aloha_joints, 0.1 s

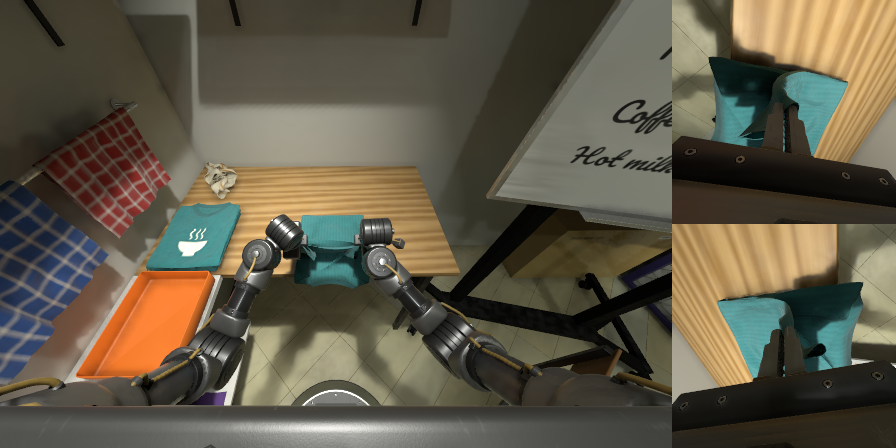R joints 25 2 -41 94 38 -92 -88, 584 -100 132, 45 1 -89, -89 -2 -45, 4. L joints 21 2 -20 99 -22 -92 -47, 581 132 134, 46 1 -89, 89 1 46, 4. Torso joints 869. Base. Head 0 49. Camera 127 0 762, 66 0 -75, 0 -100 0
[0.363, 0.036, -0.353, 1.723, -0.383, -1.613, -0.824, 0.04, 0.443, 0.044, -0.711, 1.649, 0.663, -1.601, -1.540, 0.03, 0.869, 0.000, 0.000, 0.000, 0.000, 0.852]

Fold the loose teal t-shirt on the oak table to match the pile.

[0.348, 0.208, -0.585, 1.748, -0.305, -1.449, -0.643, 0.06, 0.353, 0.070, -0.758, 1.668, 0.679, -1.421, -1.504, 0.00, 0.869, 0.000, 0.000, 0.000, 0.000, 0.852]
